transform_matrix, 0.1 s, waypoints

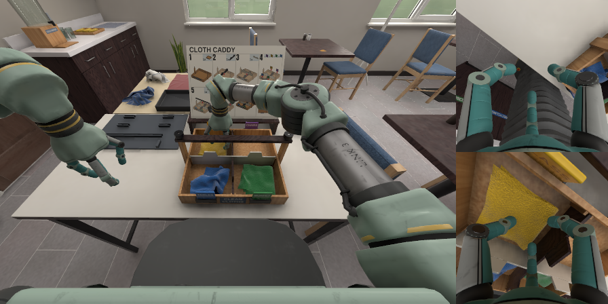R 599 33 54, 0 1 -100, 0 -100 -1, 59, tips 0 -38 147, 32 19 147, -32 19 147. L 343 321 189, 0 0 -100, 94 -34 0, 60, tips 0 38 147, 33 -19 146, -33 -19 146. Base. Head 0 48. Camera 105 3 535, 67 0 -75, 0 -100 0
right matrix: 1.000 0.001 -0.004 0.599 0.001 -1.000 0.011 0.033 -0.004 -0.011 -1.000 0.054; gripper: 0.059; thumb: 0.000 -0.038 0.147; index: 0.032 0.019 0.147; middle: -0.032 0.019 0.147
left matrix: 0.342 0.940 -0.003 0.343 0.940 -0.342 -0.001 0.321 -0.002 -0.003 -1.000 0.189; gripper: 0.060; thumb: 0.000 0.038 0.147; index: 0.033 -0.019 0.146; middle: -0.033 -0.019 0.146
base: 0.000 0.000 0.000
head: 0.000 0.837

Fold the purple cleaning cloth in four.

right matrix: 1.000 0.001 -0.005 0.599 0.001 -0.999 0.032 0.033 -0.005 -0.032 -0.999 0.064; gripper: 0.058; thumb: 0.000 -0.037 0.147; index: 0.032 0.018 0.146; middle: -0.032 0.018 0.147
left matrix: 0.337 0.941 -0.004 0.344 0.941 -0.337 0.004 0.321 0.002 -0.005 -1.000 0.189; thumb: 0.000 0.039 0.147; middle: -0.032 -0.019 0.146
head: -0.016 0.839
